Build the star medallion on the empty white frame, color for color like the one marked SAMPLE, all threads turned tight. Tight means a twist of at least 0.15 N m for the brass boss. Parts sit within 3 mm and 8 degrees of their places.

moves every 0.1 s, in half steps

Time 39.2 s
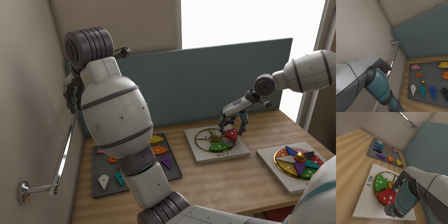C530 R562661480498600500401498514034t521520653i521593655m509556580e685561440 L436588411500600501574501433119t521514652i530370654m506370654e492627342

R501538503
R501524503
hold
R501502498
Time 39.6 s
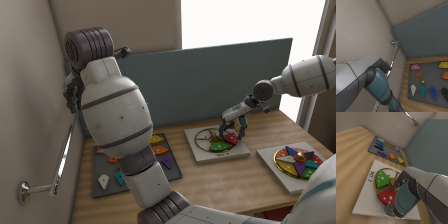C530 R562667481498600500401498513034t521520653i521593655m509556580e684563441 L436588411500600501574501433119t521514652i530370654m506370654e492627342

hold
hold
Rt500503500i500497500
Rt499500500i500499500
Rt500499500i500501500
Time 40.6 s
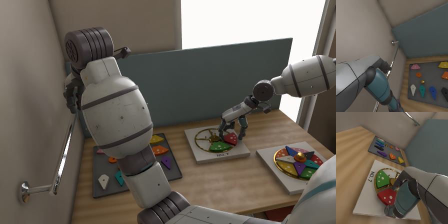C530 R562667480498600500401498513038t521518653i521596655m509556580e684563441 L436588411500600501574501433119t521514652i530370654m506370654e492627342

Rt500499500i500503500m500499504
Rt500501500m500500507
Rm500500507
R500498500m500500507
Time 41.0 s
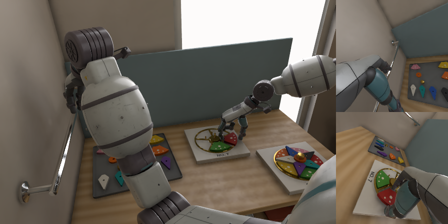C530 R562667480498600500401498513039t521517653i521599655m508555588e684563441 L436588411500600501574501433119t521514652i530370654m506370654e492627342

R500496500500500504500m500499506
R503492499502500516500
R502492501503500519500
R495496502
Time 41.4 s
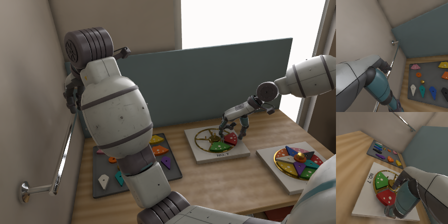C530 R562665480489599501401489513039t521517653i521599655m508554593e686561440 L436588411500600501574501433119t521514652i530370654m506370654e492627342

R484500502
R482502501
R481500503
R484498502
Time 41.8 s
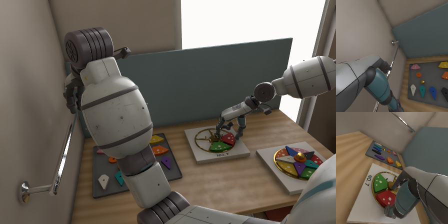C530 R558665481489599501401489513038t521517653i521597655m508554593e684563441 L436589411500600501574501433119t521514652i530370654m506370654e492627342

R488498502
hold
hold
Ri499504499
hold
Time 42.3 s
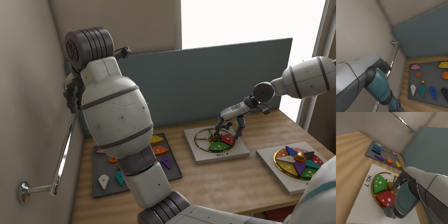C530 R558665481489599501401489513037t521517653i522595655m509554593e684564441 L436588411500600501574501433119t521514652i530370654m506370654e492627342

Ri499505500
Ri500506500
R499490502t500498500i500508500
R504474502500502496500i500508500
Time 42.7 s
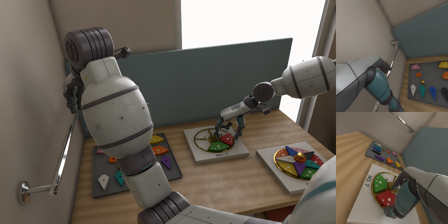C530 R558665481489599501401489513039t521517653i521599654m509554593e684563441 L436588411500600501574501433119t521514652i530370654m506370654e492627342

R494450500500494489500
R471430496500480485500i500501500
R440440492504460486500i500497500
R411472490506440492500i500496500e419556542
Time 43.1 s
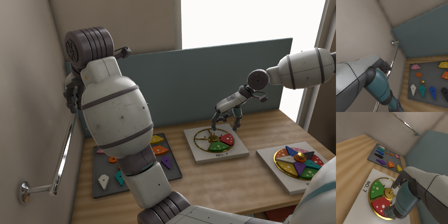C530 R553653480496600502400496500043t521515653i521603654m509554593e681564443 L436588411500600501574501433119t521514652i530370654m506370654e492627342

R391502486508424497500e389574551
R382510487508418501500
R383512485507418503500
R384508486507418505500
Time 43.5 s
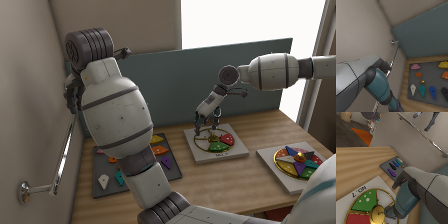C530 R530654477494600505415498447042t521515653i521601654m508554593e656580452 L436589411500600500574500433119t521514652i530370654m506370654e492628342

R386506487506418507500
R386510487506420507500e335544521
R385512488506420507500e325530513
R385512490506420507500e316520503
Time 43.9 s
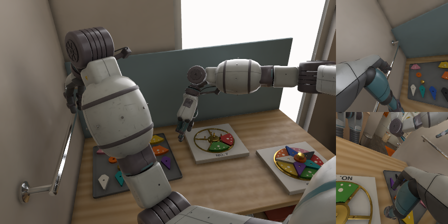C530 R507656474486599504458497409042t521515653i521601654m509554593e623590456 L436588411500600500574501433119t521514652i530370654m506370654e492627342

R387512491503420508500e310512491
R389514490503422508500e307500479
R402522491504432506500e322494468
R426538495503450503500e357498463
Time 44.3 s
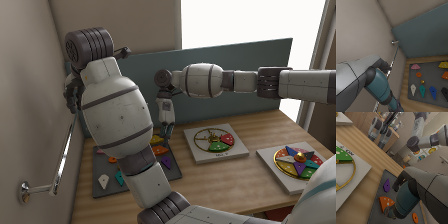C530 R484658472479598495511497401042t521515653i521601654m509554593e586591452 L436588411500600500574501433119t521514652i530370654m506370654e492627342

R460546498502470501500
R485532500503486499500
R498508506504496500500
hold
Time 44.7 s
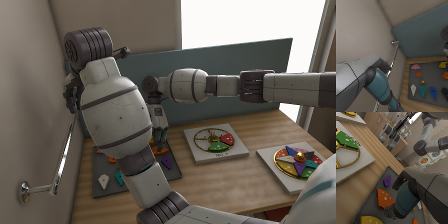C530 R478664471479598492526498403042t521515653i521601654m509554593e573591448 L436588411500600501574501433119t521514652i530370654m506370654e492627342

hold
hold
hold
hold
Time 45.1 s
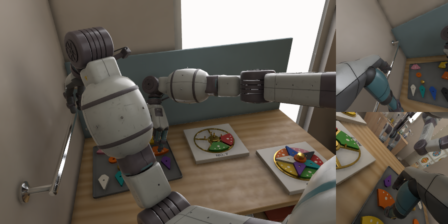C530 R479664471479598493525498403042t521515653i521601654m508554593e573592448 L436588411500600501574501433119t521514652i530370654m506370654e492627342

hold
R502502501
hold
hold
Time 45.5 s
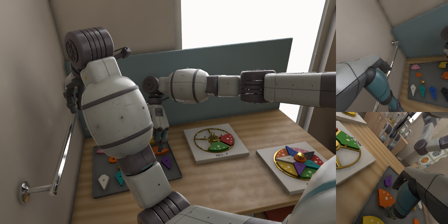C530 R479665471479598493525498403042t521515653i521601654m509554593e573592448 L436588411500600501574501433119t521514652i530370654m506370654e492627342

hold
R499520497
R498538495500502500500
R498544495
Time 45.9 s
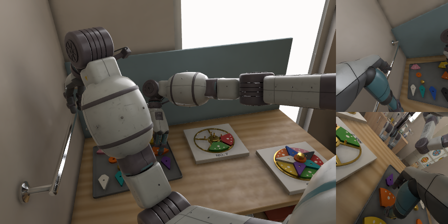C530 R479670470480598493524498403042t521515653i521601654m508554593e572593447 L436589411500600500574500433119t521514652i530370654m506370654e492627342

R500530500
R499516502
hold
hold
